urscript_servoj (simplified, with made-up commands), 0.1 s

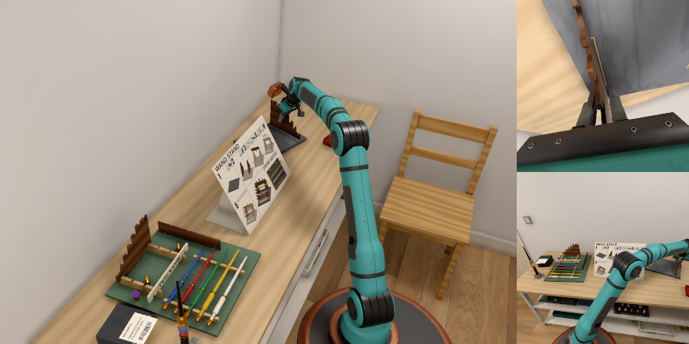R joints 50 32 70 14 58 -36, 730 -714 843, 38 -13 -91, 33 94 1, 22. Camera -17 1121 2004, 34 -72 -60, -90 -44 2
servoj([0.8657, 0.5520, 1.2279, 0.2482, 1.0083, -0.6217])
rq_move(205)

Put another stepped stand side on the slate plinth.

servoj([0.8670, 0.5478, 1.2263, 0.2480, 1.0141, -0.6216])
